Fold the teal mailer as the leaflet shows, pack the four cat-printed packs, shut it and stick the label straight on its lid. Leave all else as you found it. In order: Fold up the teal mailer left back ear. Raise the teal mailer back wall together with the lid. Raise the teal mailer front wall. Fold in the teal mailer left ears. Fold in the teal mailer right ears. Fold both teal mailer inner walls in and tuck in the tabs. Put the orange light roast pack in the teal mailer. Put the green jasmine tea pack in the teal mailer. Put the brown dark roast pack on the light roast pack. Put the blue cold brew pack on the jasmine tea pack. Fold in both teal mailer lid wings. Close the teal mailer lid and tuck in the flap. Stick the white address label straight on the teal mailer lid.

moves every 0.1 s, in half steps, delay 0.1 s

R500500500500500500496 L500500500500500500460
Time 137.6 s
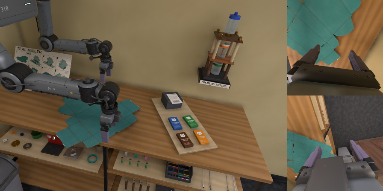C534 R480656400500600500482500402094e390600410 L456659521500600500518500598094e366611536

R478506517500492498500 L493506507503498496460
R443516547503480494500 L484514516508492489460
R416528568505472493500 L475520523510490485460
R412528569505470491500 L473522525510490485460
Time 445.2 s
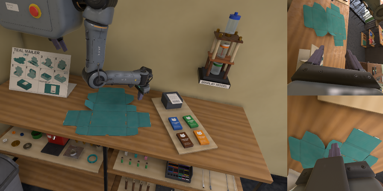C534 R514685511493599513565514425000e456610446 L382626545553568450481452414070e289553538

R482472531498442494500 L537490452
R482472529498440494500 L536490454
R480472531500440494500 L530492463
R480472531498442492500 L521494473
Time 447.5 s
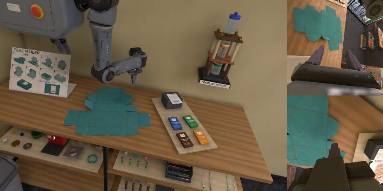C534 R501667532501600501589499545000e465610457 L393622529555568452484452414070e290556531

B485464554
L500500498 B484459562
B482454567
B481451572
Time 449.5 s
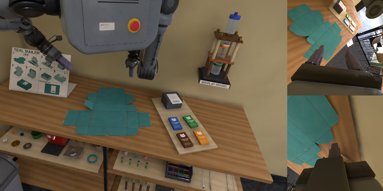C534 R496667553500600502538499593000e517610473 L417622480573568500545452425070e336556414

R494526503 L513512510487480507500
R490550504500498500500 L525522520473460512500
R493560504 L532526527469450514500
R490562504500498500500 L532526527466446514500
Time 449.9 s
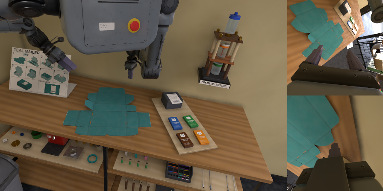C534 R495675554500600502537499593000e529610478 L420626483568573505562446443090e338560417

R489562505 L529528525466442511500
R491556506 L528528526466438511500
R496534501500500500500 L529530525466434508500
L528530523466432505500
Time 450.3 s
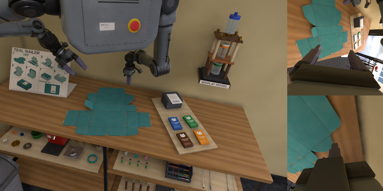C534 R493686554500600501536499593000e536609484 L426631488559580512581443485090e341565421

L525532523465428504500
L525534523466426502500
L524536519467424501500
L519538517469422499500
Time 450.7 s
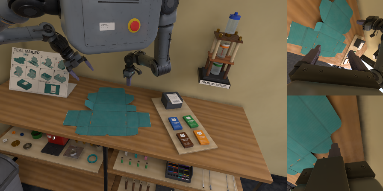C534 R493688555500600501536499593000e536609485 L432638494548586520574449543090e347573427

L518540516472422497500
L518542516473420495500
L515544513473420495500
L514544512475420494500
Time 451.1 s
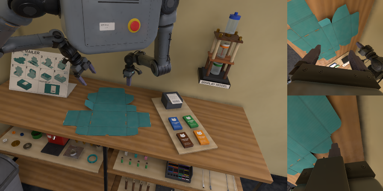C534 R492688554500600501536499593000e536609485 L436647497536590525532463587090e355582430

L510546510476420493500
L508546509479420493500e538534494
L508546506482420493500e540534489
L508546506483422491500e543536487
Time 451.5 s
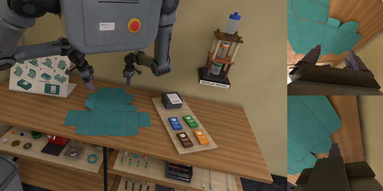C534 R493688554500600501536499593000e536608485 L439658500525593527473480594090e364591430

L508548506486424491500
L507546507487426493500
L508546506489428494500
L508546506492430494500
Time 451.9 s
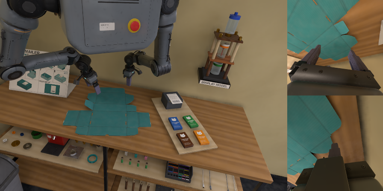C534 R493688554500600501536499593000e536609485 L441668501514595528423493564090e375599427

L506546506493434496500
L506544506494438497500
L507536507497440497500
L506528503499446499500
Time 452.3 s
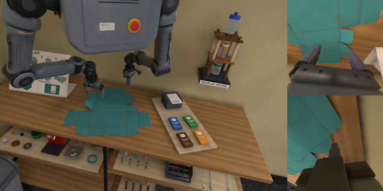C534 R493688554500600501536499593000e536609485 L442679503504596526402499517090e385604424

L501516501500468500500
hold
L497500500500500500500
hold
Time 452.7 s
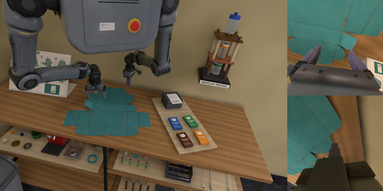C534 R493688554500600501536499593000e536609485 L443682503498597526400500491090e389606423

hold
L499518501e493496513
L496536501
L496542501
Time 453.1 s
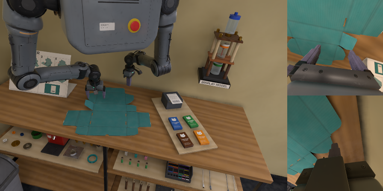C534 R493688554500600501536499593000e536609485 L442685503498597526400500492090e388605425

L497542500
L497536500
L496528501
L493530498
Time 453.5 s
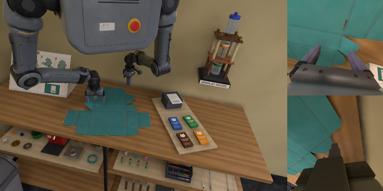C534 R493688554500600501536499593000e536609485 L442693503498597525400500492090e389605427

L487532498
L487530498
L490528498
L493526498
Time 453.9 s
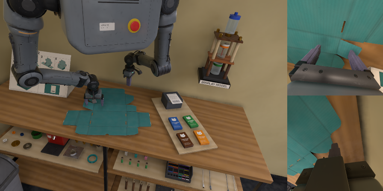C534 R492688554500600501536499593000e536609485 L439700503498597526400500492090e389605428

L496524499
L497518500
L500510500
hold
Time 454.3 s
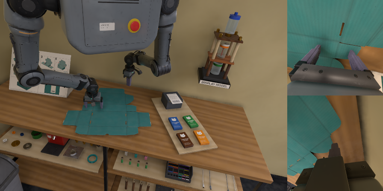C534 R493688554500600501536499593000e536609485 L438705503498597526400500492090e391605429

hold
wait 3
L501502499
L503490500
L506472500
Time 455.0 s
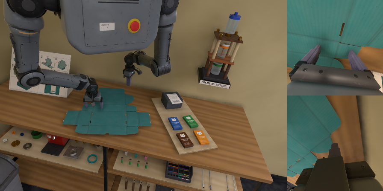C534 R493688555500600501536499593000e536609485 L438705503498597526400500492090e391605429

L510448499e482494490
L514432495
L520434481
L530446465
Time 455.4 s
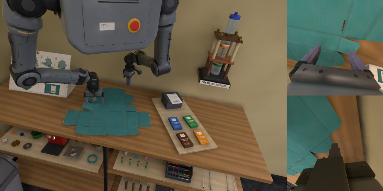C534 R492688555500600501536499593000e536609485 L441693502498597526400500492090e388604427

L528462462
L522476471
L510488485
hold
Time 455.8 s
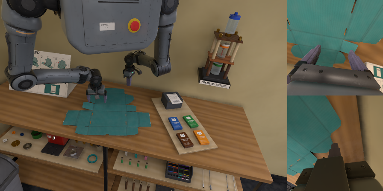C534 R493688554500600501536499593000e536609485 L446685495498597526400500492090e386605421

hold
hold
R499522501 L530506482
R497542503 L559510466
R500548500 L571512459
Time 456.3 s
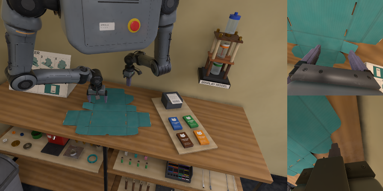C534 R492690555500600501536499593000e537608486 L449685493498597526400500492090e387605421

R500546500 L567512460
R499544501 L566512459
R500538500 L569512459
R501522499 L569514459e535504525
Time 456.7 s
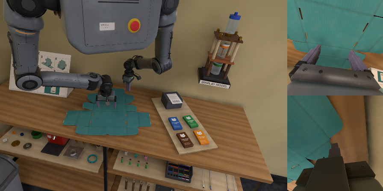C534 R492700555501600501536499593000e537607491 L464688484498597526400500492090e393606425

R500506500 L567514460
L563520464
L554530467
L533552479
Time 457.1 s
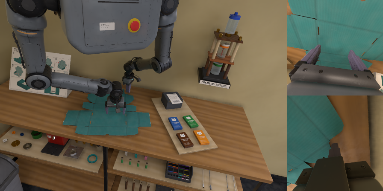C534 R492703555500600501536499593000e537607492 L479692476498597526400500492090e402608429

L510568493
L500554500
L500532500
L499518499
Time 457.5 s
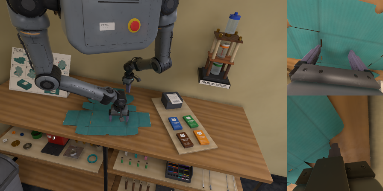C534 R492703555500600501536499593000e537607492 L483704473497597526400500492090e410608430

L499512499
hold
hold
R500514500
R500524497
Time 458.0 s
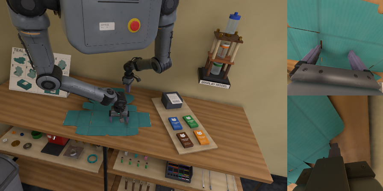C534 R492703555500600501536499593000e537607492 L484705473498597526400500492089e411608430

R500518494
R502508493
R503504486
R503500480
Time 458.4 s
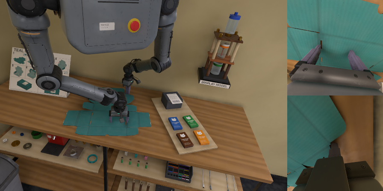C534 R492707554500600501536499593000e537607493 L484705473498597526400500492089e411609430

R503496483
R502490490499498499500
R500486489
R502480487
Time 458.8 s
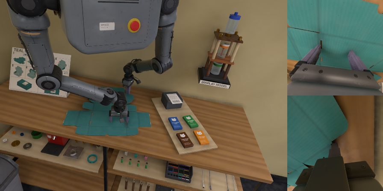C534 R492705553501600502536498593000e538607490 L484705473498597525400500492089e411609430

R502468484
R502458482
R500452475494496497500
R501448469493490493500
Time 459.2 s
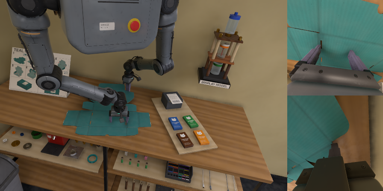C534 R492698552501600502536497593000e540608487 L484705473498597525400500492089e411609430

R501450460493474490500
R499456453492458489500
R498462449494448491500
R497468445496446499540
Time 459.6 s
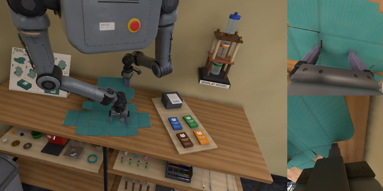C534 R492685547507600501518498598000e537609481 L484705473498597525400500492090e411609430

R497478445494458508540
R498484452493474518540e474508439
R502490462497492528540e479504432
R503496469498506532540
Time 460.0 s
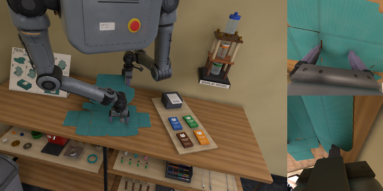C534 R492678538501600501488499599000e535610471 L484705473498597525400500492089e411609430

R505500473497506534540
R503500475495502532540e506496477
R500500475493500524540e525496503
R502504476488498514540e555494531
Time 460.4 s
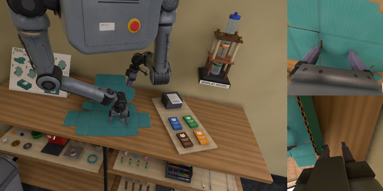C534 R493677533476597500492498600049e535610462 L484705473498597525400500492089e411609430

R503520480484498504531e557492548
R502538484482500493500e536492552
R497554491489498480500e515494544
R490564501501496472500e499498531
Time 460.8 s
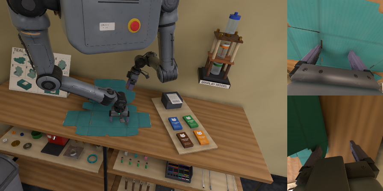C534 R493681529472596489492509599094e544609470 L484705473498597525400500492089e411609430

R483566505506496469500e498500524
R474564505509498472500
R473558507512500478500
R474552505512500486500
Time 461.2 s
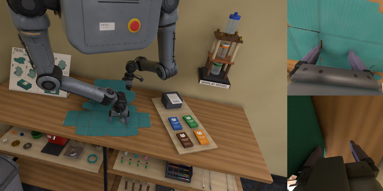C534 R489695530494599491491509599093e543608478 L484705473498597525400500492089e411609430

R483544505513500493500
R490534501510500499500
R497520497506500500500
hold
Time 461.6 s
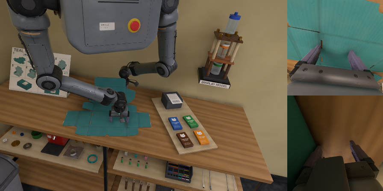C534 R485704532500600498491502600093e544607484 L484705473498597525400500492089e411609430

hold
R499502496
hold
R499502493
R500498489
R500488486
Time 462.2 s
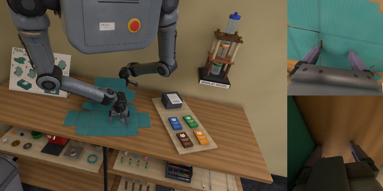C534 R485705532500600499491501600093e544607484 L484705473498597525400500492089e411609430

R500476483
R500466477
R500460475
R502458465
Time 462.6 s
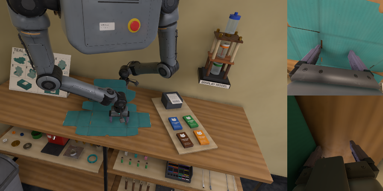C534 R485700529500600500491500600093e546607480 L484705473498597525400500492089e411609430

R502460456
R504468446
R504478438
R504492435
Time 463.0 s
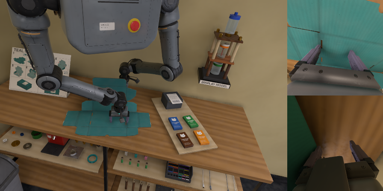C534 R486691522500600500491500600093e550607472 L484705473498597525400500492089e411609430

R504508435
R504516443
R504522449
R504532449
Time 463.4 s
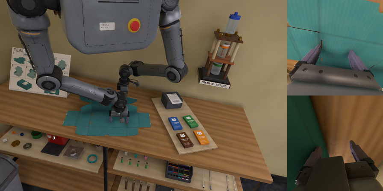C534 R487691510500600500492500600093e556605467 L484705473497597525400500492090e411609430

R502540453
R502546456
R503534475 L496514499501500496500
R503518492506500500500
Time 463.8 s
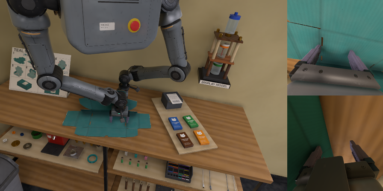C534 R488697501500600498491502600094e559604468 L484705473498597525400500491089e411609430

hold
hold
hold
R503512500
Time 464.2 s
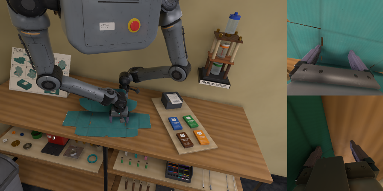C534 R488698500500600498492502600094e559604468 L484705473498597526400500491089e411609430

hold
R503504506
R501488518
R499476534
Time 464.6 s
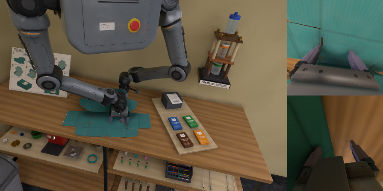C534 R488698500500600497492503600094e559604468 L484705473498597526400500491089e411609430

R498474547
R513476554
R547480557
R578486547
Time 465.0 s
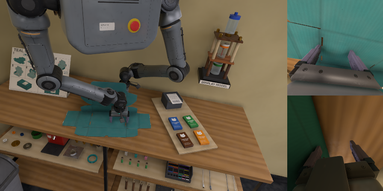C534 R488693509500600499492501600094e557605468 L484705473498597526400500491089e411609430

R593488530
R597488514
R599488505
R591484485500500500460e556464468 L494504500
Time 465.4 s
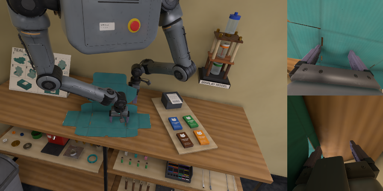C534 R507689517500600500491500600094e565600465 L484705473498597525400500491089e411609430

R576480455500500500460 L494486503
R554478429500500500460 L488456511497500500491
R535478416500500500460 L481424527492500500500
R518482427500500500460 L471412545484500498500
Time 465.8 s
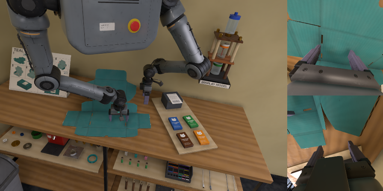C534 R525685508500600500491500600076e579591456 L483701474498597524400500491090e408609429

R505492462500500500460 L459420559477500497500
R500498492500500500460 L457440556477500500500
R499500501500500500460 L474470531
R500502500500500500467
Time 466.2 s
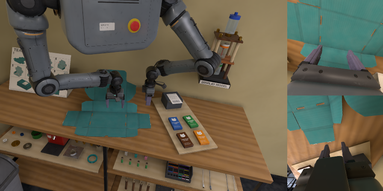C534 R527682498500600500491500600033e585584451 L475684485500599510400501492081e410610421

L499502499
hold
R501500501
hold
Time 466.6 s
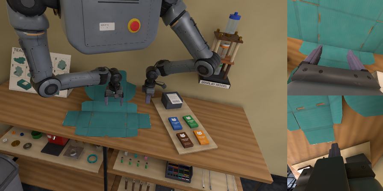C534 R527683498500600500491500600000e585584451 L474683486499600509400500492081e410610421

hold
hold
B498501497
B491504487
B480509471
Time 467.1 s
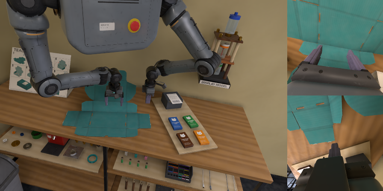C534 R527682498500600500492500600000e585584450 L474683486499600509400500492081e410610420

B469514455
B461519443
B457521436
B456522434
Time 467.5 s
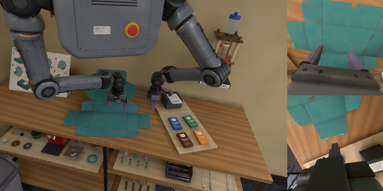C534 R536682477500600500504500600000e587584423 L482683472500600509400500504081e410610415

B458521438
B464518446
B472513458
B483508474
